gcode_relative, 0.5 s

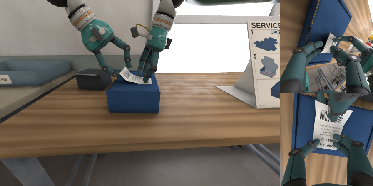R 557 -24 94, 2 30 -95, 98 16 7, 34, tips 0 -26 145, 12 25 147, -12 25 146. L 555 48 122, 20 -56 -81, 30 -75 59, 20, tips 0 18 145, 12 -17 147, -12 -22 147. Base. Head -1 26. Camera 192 -2 201, 90 -1 -44, -2 -100 0

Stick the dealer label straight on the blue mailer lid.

T1 G91 G1 X0.0 Y0.0 Z0.0 A0.0 B0.0 C0.0 S36.8
T2 G91 G1 X0.6 Y6.5 Z3.4 A0.0 B0.0 C0.0 S18.1
T2 M100 (middle) 0.0 2.9 0.0
